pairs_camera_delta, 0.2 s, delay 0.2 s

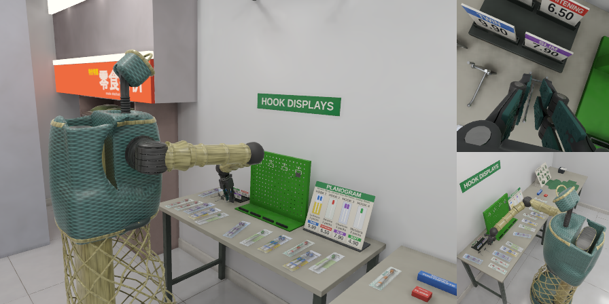R 11 299 2217, 21 87 45, 75 15 -64, 17. Base. Camera 798, 2 -98 -21

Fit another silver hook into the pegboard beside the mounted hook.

position x=+10 y=+4 z=+11 rotation rx=+0.9 ry=+0.2 rz=-0.5 | base forward=+0 left=+0 turn_left=+0.0
